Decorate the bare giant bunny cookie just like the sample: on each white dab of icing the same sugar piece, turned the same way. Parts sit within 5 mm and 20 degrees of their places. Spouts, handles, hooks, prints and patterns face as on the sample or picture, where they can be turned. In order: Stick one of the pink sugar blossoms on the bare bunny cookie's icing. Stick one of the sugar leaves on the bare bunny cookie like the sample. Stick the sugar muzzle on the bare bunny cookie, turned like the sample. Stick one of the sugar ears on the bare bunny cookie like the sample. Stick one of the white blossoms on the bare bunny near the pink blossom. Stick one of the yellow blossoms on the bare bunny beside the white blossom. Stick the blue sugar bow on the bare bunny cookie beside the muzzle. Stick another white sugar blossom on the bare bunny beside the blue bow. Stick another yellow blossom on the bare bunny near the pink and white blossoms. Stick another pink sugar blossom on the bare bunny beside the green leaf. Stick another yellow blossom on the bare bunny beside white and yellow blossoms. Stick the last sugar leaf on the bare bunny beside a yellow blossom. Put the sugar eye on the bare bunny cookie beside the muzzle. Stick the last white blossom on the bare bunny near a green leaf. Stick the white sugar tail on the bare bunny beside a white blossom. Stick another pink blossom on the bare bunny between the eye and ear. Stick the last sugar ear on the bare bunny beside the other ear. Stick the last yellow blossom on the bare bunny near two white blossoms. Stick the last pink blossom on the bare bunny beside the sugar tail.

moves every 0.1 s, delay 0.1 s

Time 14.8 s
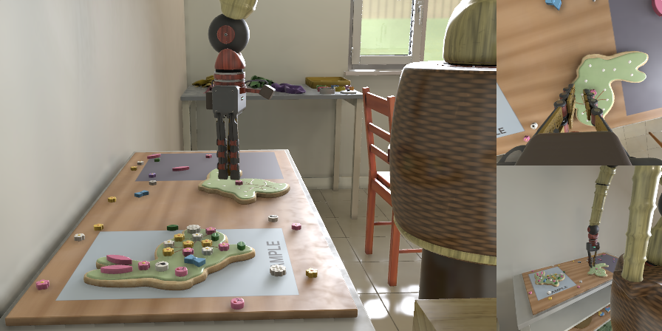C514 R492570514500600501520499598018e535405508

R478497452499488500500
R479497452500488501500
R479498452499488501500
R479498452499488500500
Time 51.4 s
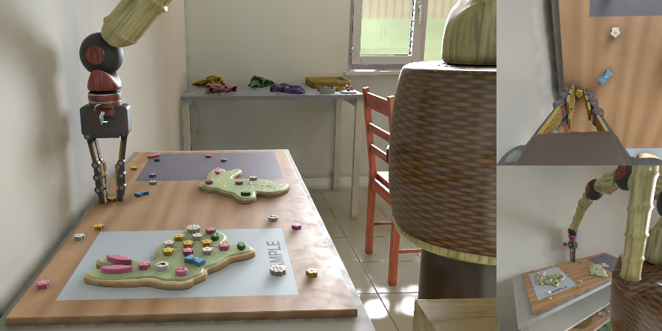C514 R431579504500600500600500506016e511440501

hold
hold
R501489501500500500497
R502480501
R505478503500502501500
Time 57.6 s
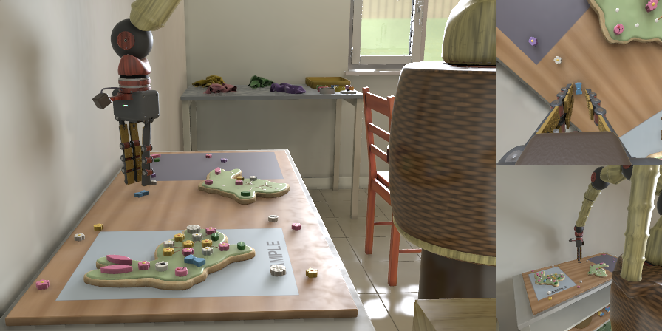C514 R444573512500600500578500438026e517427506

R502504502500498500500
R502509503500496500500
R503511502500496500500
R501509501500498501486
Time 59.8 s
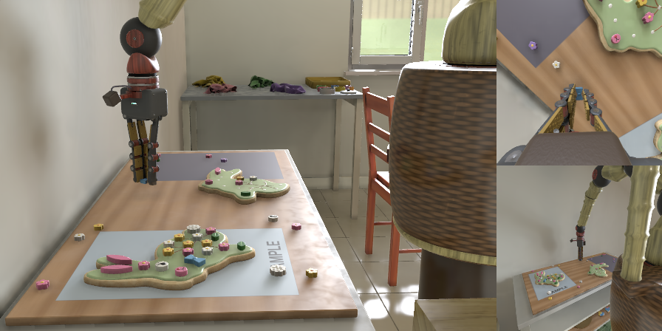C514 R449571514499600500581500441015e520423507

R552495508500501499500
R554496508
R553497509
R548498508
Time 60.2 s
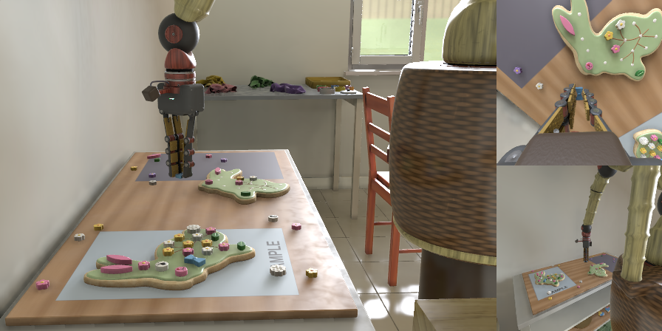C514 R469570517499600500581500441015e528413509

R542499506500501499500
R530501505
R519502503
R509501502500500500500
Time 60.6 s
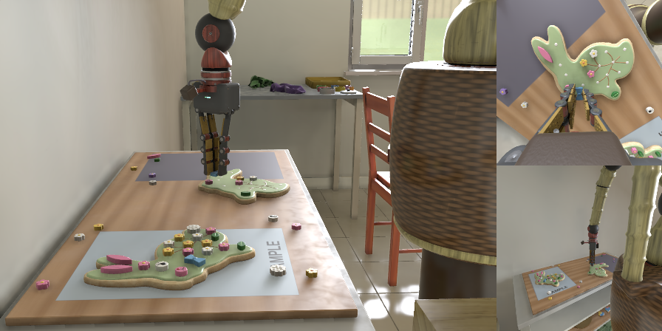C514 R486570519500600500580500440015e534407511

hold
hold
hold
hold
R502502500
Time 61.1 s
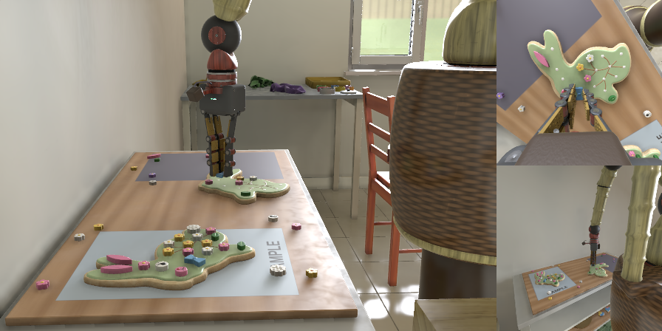C514 R488571520500600500580500440015e535407512

R502507500
R502510500
R501509500
R501506500
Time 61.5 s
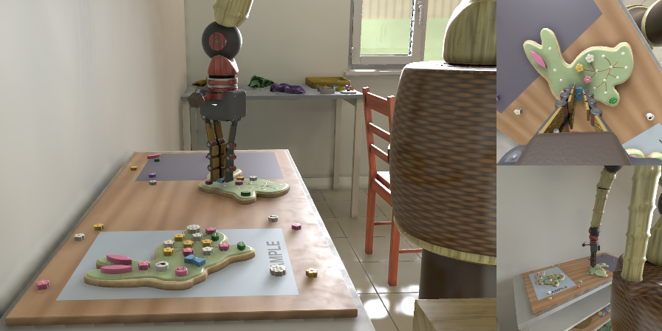C514 R488574519500600500580500440015e533409512

R501504501500500500510
R501502501500500500505
hold
hold
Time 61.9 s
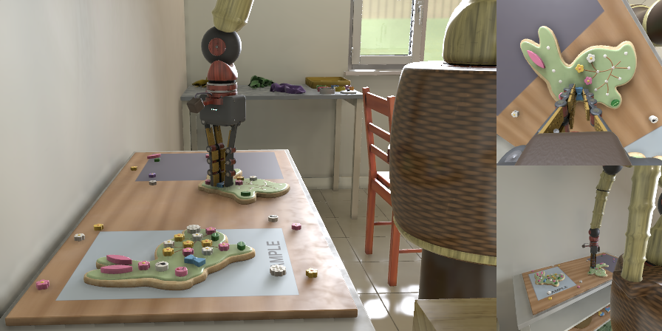C514 R488576519500600500580500440016e532411512

hold
hold
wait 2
R501492500
R501486500500500501506
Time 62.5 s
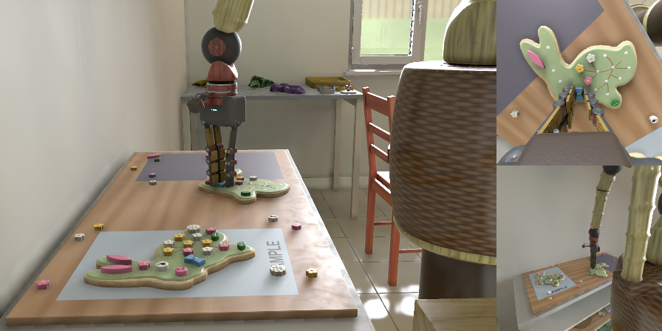C514 R488576519500600500580500440020e532411512

R498484497500497501500
R494488491500494500500
R485491482501488500500
R477493473501483500500
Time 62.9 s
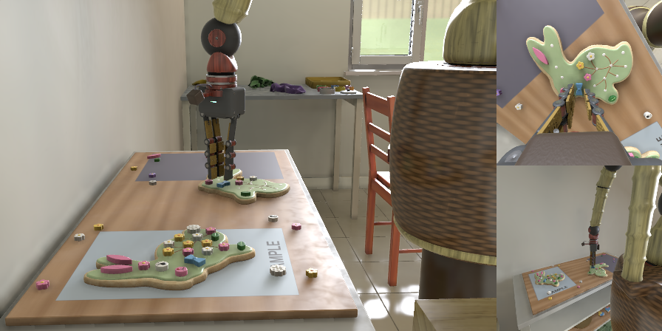C514 R487571518499600500582501443020e534408511

R471494466501477500500
R468495462501474500500
R466496460501473500500
R466497460501473501500
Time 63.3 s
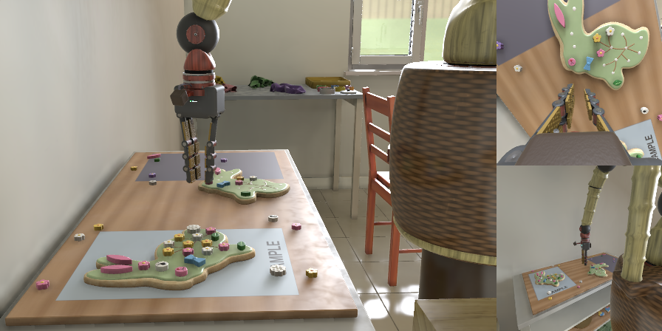C514 R475570505500600502595501470025e530410501

R467497460501474501500
R467497460500474501500
R466497460500473501500
R466498460500473501500
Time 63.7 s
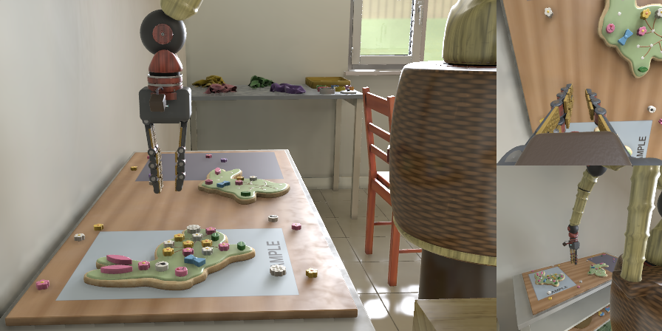C514 R463569490499600503600501503026e525415491

R466498460501473502500
R467499460500473502500
R468499460500473502500
R467500461500474502500
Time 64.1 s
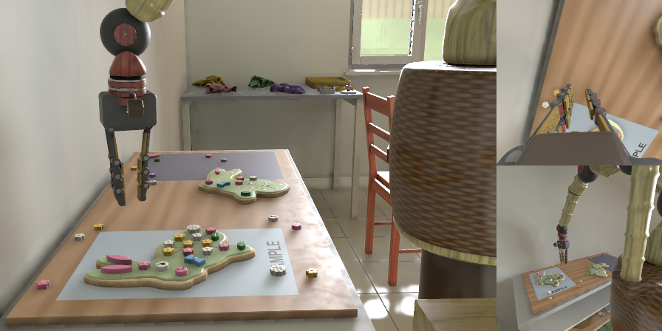C514 R446569471496600503589502545026e521423482

R470501464500476502500
R474502470500479502500
R482504479500485502500
R489505487499491501500
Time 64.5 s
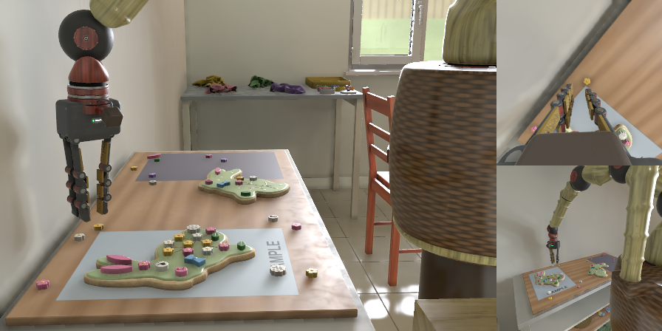C514 R435570458494600502571502570026e516433474

R497504495
R499499499499499501500
hold
R502498501
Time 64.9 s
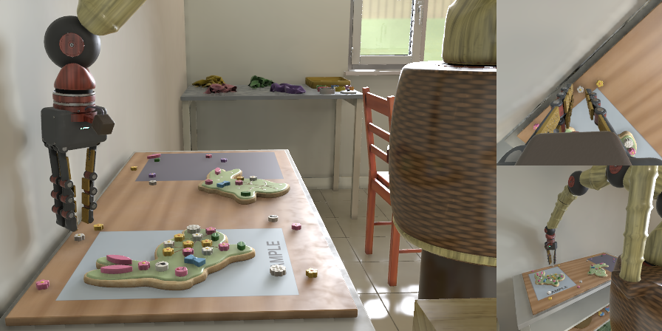C514 R430573453494600501563503578026e515437473

hold
hold
R502503501500499500500
R503508502
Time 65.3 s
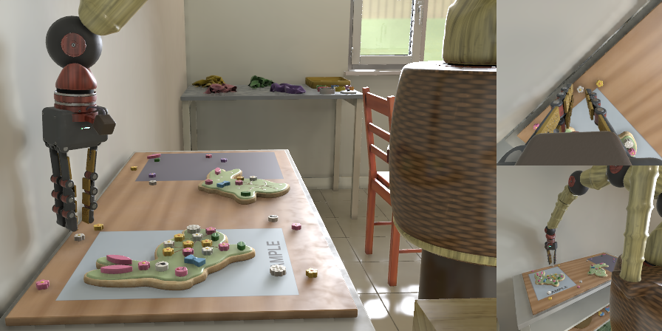C514 R430573453493600501563504578026e515437473

R503511502500499500500
R502509501500499500486
R501506501
R501504501
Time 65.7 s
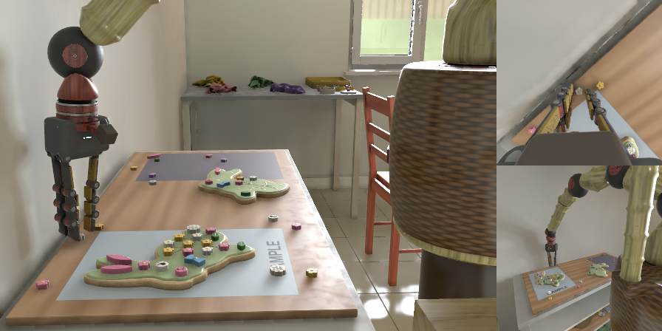C514 R430577453493600501562503579026e514440473

R501501501
hold
hold
R501497500500500501494
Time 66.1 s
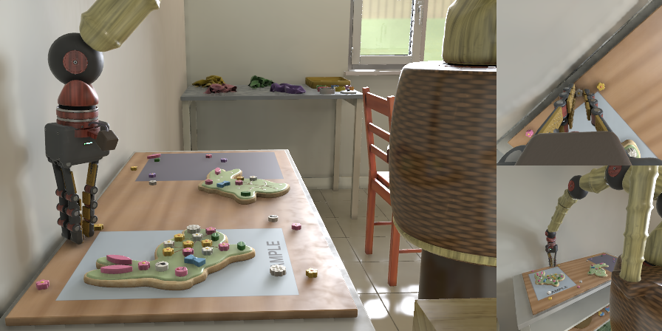C514 R430579453493600501561503579016e514441473

hold
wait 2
R502498501
hold
hold
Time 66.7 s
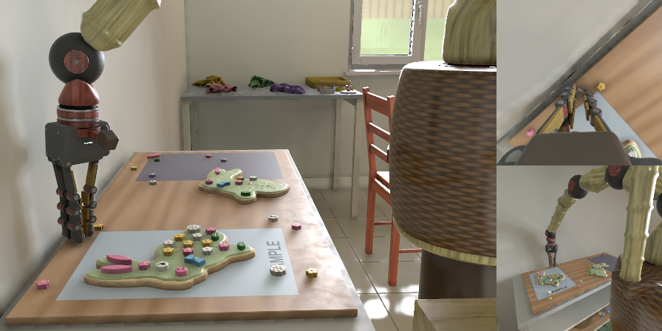C514 R430579453493600501561504579015e514441472

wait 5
R502489501
R503481501
R505478504500501500500
R511483509
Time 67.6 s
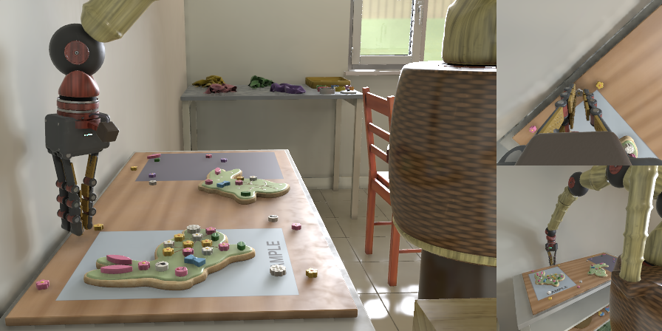C514 R431574453492600501561504579015e515438473

R519488518
R528491525500501499500
R535493533
R539493537500502500500
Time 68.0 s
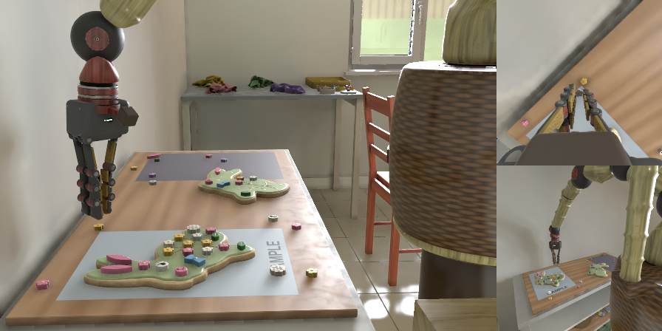C514 R439571461493600501562504578015e518429476

R541495538500502500500
R542496538500502499500
R542498538501502499500
R541498538501502499500
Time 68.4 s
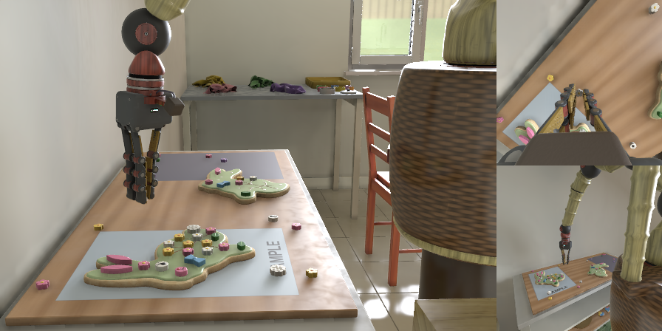C514 R453569475492600501564504577015e524418484

R541498538501502499500
R541497538500502499500
R541498538
R541499538500502500500
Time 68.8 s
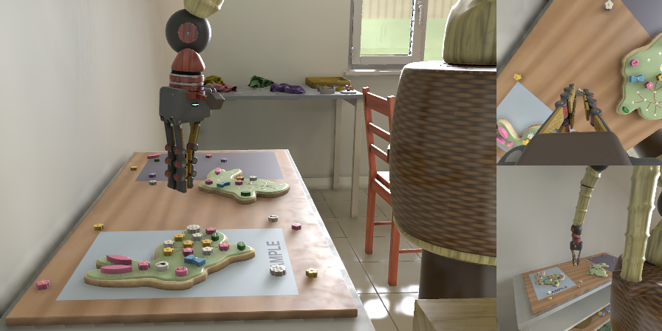C514 R472569492493600501566504575015e530410493

R541499538501502500500
R541499538501502499500
R537499534
R532501529501501499500
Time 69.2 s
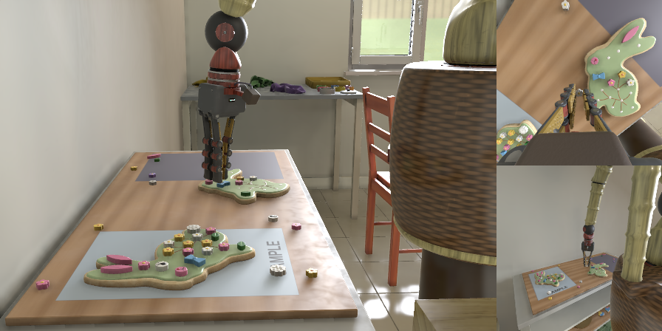C514 R486569505493600501568504573015e536405502

R523501521501501500500
R515501513
R507500507
hold
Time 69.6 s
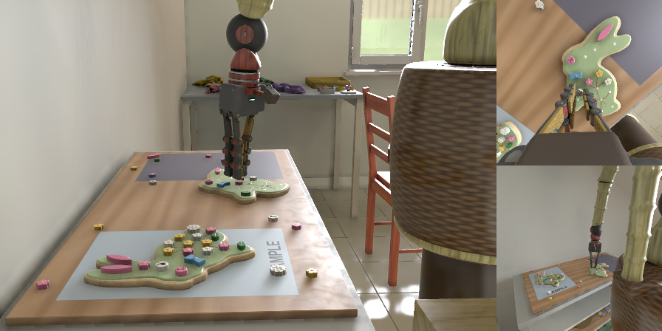C514 R496570515493600502569503572015e539403508

hold
hold
hold
R502503500500499500500
R503508500499497500500
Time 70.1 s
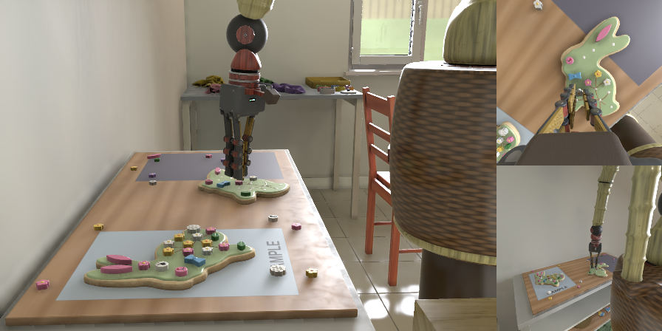C514 R496570515493600502569503572015e539403508

R503511500
R501509501500499501500
R501506501
R502504500500500500510
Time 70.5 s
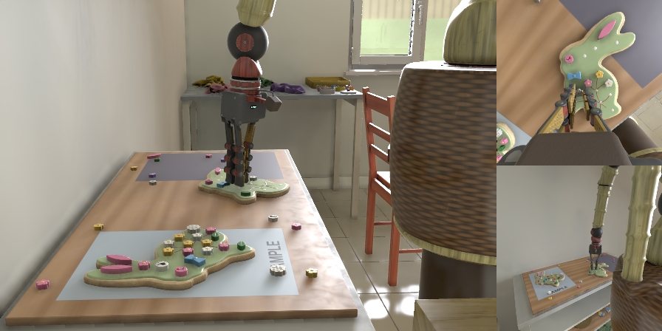C514 R497574515493600501567503574015e537406509

R502502500500500500505
hold
hold
hold
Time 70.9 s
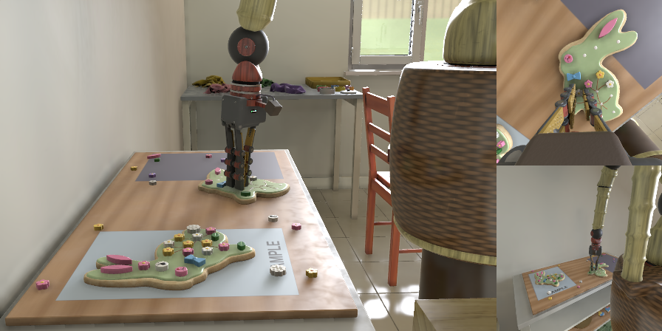C514 R497576515493600502567503574015e536407509

hold
hold
hold
R501492500
R500486500500500500507
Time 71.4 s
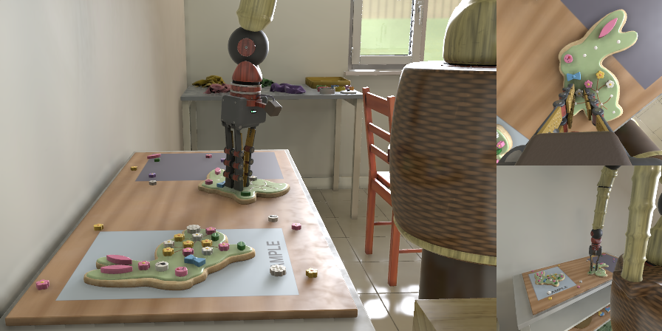C514 R497576515493600502567503574020e536408509

R496485497500499500500
R492489493500497500500
R482491485500494500500
R472493477499492499500
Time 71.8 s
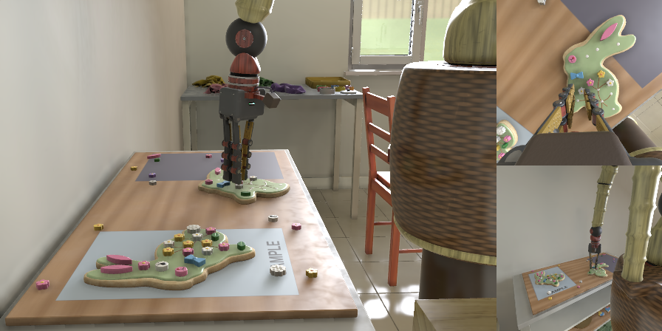C514 R496572514493600502566503575020e538404508

R464494471499490499500
R460496467500489499500
R458496466500488499500
R459496465500488499500
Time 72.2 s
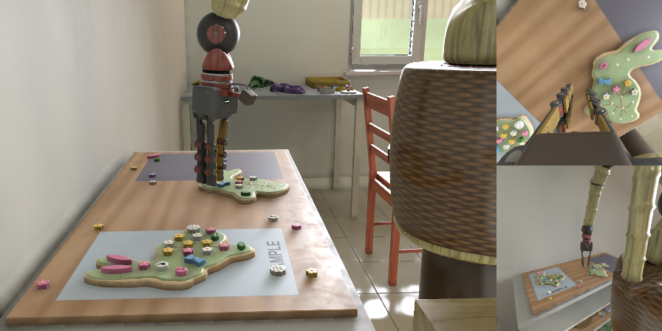C514 R481570502495600501555502583027e534407501

R459496466499488499500
R458497466499488499500
R458498466499489499500
R458499465500489500500
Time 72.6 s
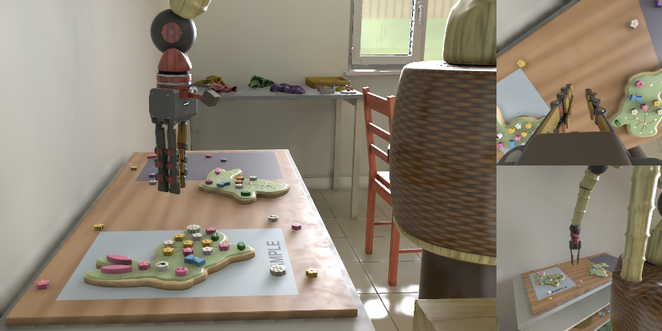C514 R464569488497600500540501592027e527414492

R458499465500488500500
R459500466500488500500
R463501469500489500500
R469502474500491500500
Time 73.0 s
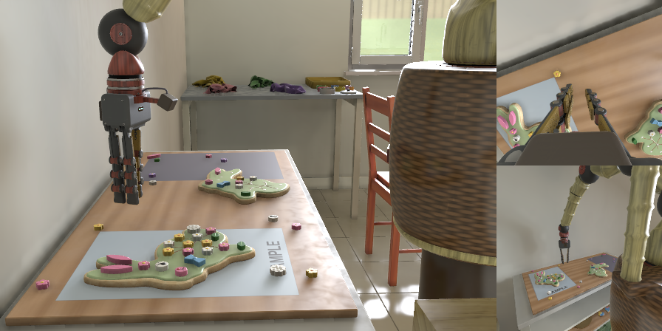C514 R446570473499600500524500597027e519424484

R478504481499494500500
R487505489499496500500
R495504496
hold
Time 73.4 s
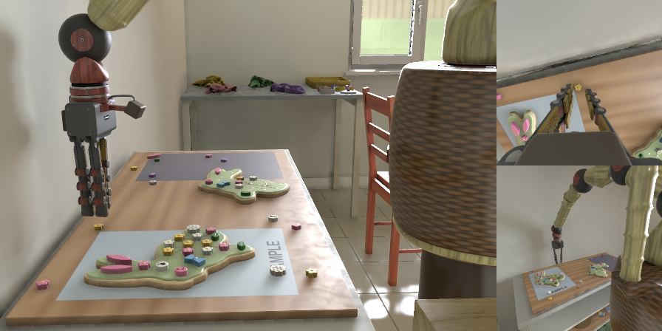C514 R435572465501600500515500599027e515434480

R502498500500500501500
hold
hold
hold
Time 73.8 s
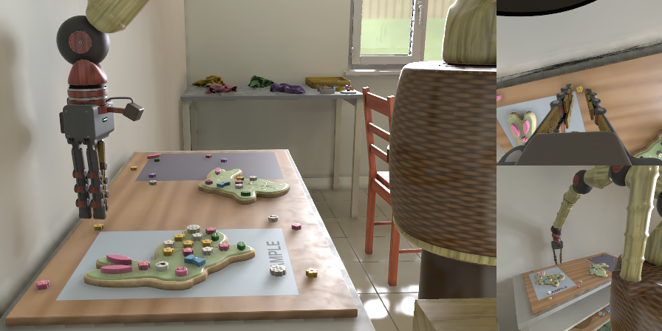C514 R435572464500600500514500599027e515434479

hold
hold
R502503502
R502508502
R502511501
